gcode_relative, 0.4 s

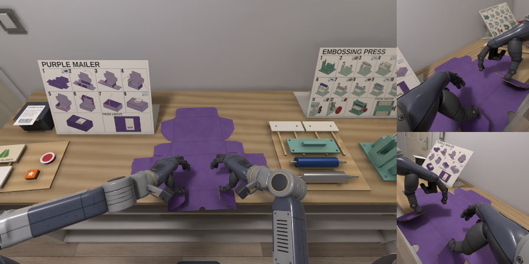R 415 -72 60, 4 40 -92, 90 38 21, 64, tips 23 8 124, 23 87 126, 6 87 125, -10 40 66, -21 39 60. L 408 56 57, 8 -39 -92, -94 29 -20, 63, tips 29 -9 124, 23 -87 126, 6 -88 126, -10 -40 66, -21 -39 60. Base. Head 0 50. Camera 109 1 657, 64 0 -77, 0 -100 0

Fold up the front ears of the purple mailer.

T1 G91 G1 X-0.6 Y10.9 Z-29.9 A-4.5 B-1.8 C-0.7 S66.8
T1 M100 (thumb) -4.9 -1.7 0.1
T2 G91 G1 X0.6 Y-10.2 Z-29.3 A4.0 B-1.3 C0.5 S66.1
T2 M100 (thumb) -8.3 2.4 0.1
